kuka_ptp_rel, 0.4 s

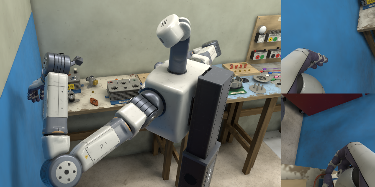R joints 91 86 -119 123 121 -38 -110, 384 -263 16, 44 17 -88, -35 94 1, 0, tips 17 38 106, 19 51 108, 7 45 64, -10 41 57, -21 41 52. L joints 24 81 27 127 92 -106 32, 366 389 339, 0 0 -100, -100 4 0, 96, tips 15 12 123, 21 -106 124, 4 -106 125, -13 -107 122, -28 -104 102. Torso joints 654. Base. Camera -361 863 879, 48 -71 -52, -82 -58 3

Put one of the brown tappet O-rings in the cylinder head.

R: PTP_REL {A1 1.12, A2 1.14, A3 1.53, A4 1.11, A5 -0.57, A6 -2.10, A7 2.10}
R: SET_little({little_x -0.4, little_y 1.0, little_z -0.8})
L: PTP_REL {A1 0.00, A2 -0.04, A3 0.04, A4 -0.01, A5 -0.02, A6 -0.05, A7 -0.02}
